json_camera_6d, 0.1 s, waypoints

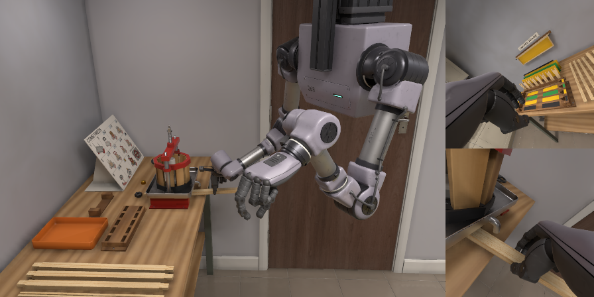R -37 191 1719, -7 93 37, -3 -37 93, 19, tips 15 29 124, 22 63 125, 5 63 125, -12 43 56, -28 41 50. L 63 132 781, -21 96 17, 87 10 49, 22, tips 15 -28 124, 22 -66 126, 5 -65 125, -11 -40 66, -27 -37 60. Base. Camera 815, -3 -93 -36
{"right": {"position": [-0.037, 0.191, 1.719], "rotation": [-0.997, -0.050, -0.051, -0.029, -0.375, 0.927], "gripper": 0.019, "thumb": [0.015, 0.029, 0.124], "index": [0.022, 0.063, 0.125], "middle": [0.005, 0.063, 0.125], "ring": [-0.012, 0.043, 0.056], "little": [-0.028, 0.041, 0.050]}, "left": {"position": [0.063, 0.132, 0.781], "rotation": [-0.450, -0.248, 0.858, 0.868, 0.102, 0.485], "gripper": 0.022, "thumb": [0.015, -0.028, 0.124], "index": [0.022, -0.066, 0.126], "middle": [0.005, -0.065, 0.125], "ring": [-0.011, -0.040, 0.066], "little": [-0.027, -0.037, 0.060]}, "base": [0.000, 0.000, 0.000]}

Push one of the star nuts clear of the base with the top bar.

{"right": {"position": [0.005, 0.189, 1.719], "rotation": [-0.997, -0.052, -0.051, -0.028, -0.374, 0.927], "gripper": 0.004, "thumb": [0.019, 0.058, 0.112], "index": [0.021, 0.046, 0.119], "middle": [0.005, 0.051, 0.119], "ring": [-0.012, 0.042, 0.056], "little": [-0.027, 0.040, 0.051]}, "left": {"position": [0.063, 0.132, 0.781], "rotation": [-0.444, -0.251, 0.860, 0.871, 0.107, 0.480], "gripper": 0.023, "thumb": [0.015, -0.028, 0.124], "index": [0.022, -0.066, 0.126], "middle": [0.005, -0.065, 0.125], "ring": [-0.011, -0.040, 0.066], "little": [-0.027, -0.037, 0.060]}, "base": [0.000, 0.000, 0.000]}
